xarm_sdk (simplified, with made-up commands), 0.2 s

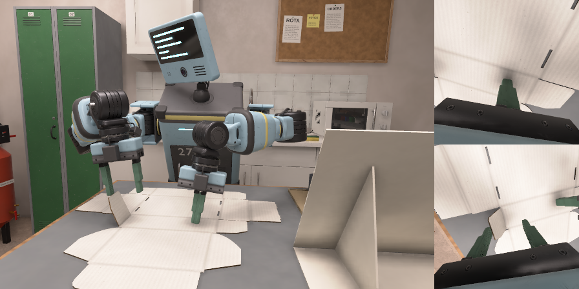R 627 -135 82, 2 15 -99, 3 99 15, 65. L 632 44 16, 13 -14 -98, 3 99 -14, 0. Base. Camera 1279 123 300, -99 -5 -15, -5 100 2
right.set_servo_cartesian([627.2, -135.0, 82.4, 171.3, 0.9, 177.9])
right.set_gripper_position(504)
left.set_servo_cartesian([631.6, 43.8, 16.0, -172.0, 7.8, 179.1])
left.set_gripper_position(0)
base.move(0.0, 0.0, 0.0)

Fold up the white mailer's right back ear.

right.set_servo_cartesian([628.4, -106.3, 77.0, 162.4, 0.2, 177.7])
right.set_gripper_position(415)
left.set_servo_cartesian([631.8, 41.7, 7.1, -171.7, 7.5, 179.0])
left.set_gripper_position(2)
